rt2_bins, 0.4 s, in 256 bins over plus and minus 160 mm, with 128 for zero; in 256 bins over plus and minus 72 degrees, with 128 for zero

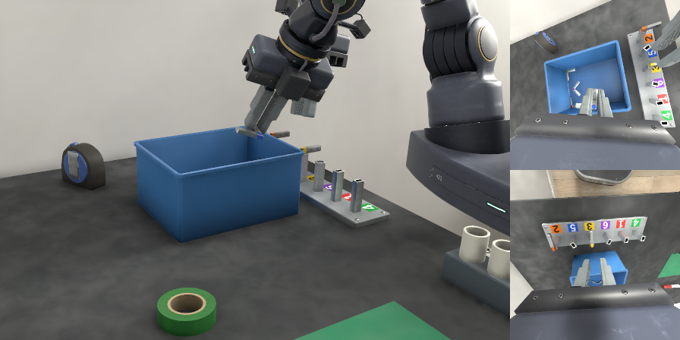R 441 -122 987, 21 15 -97, -20 97 11, 19. L 552 -53 992, 24 -43 -87, -95 9 -31, 9. Camera 884 676 1222, -39 -85 -35, -92 40 4

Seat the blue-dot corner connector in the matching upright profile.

0 166 127 147 154 135 141 211 126 130 131 153 104 64 255
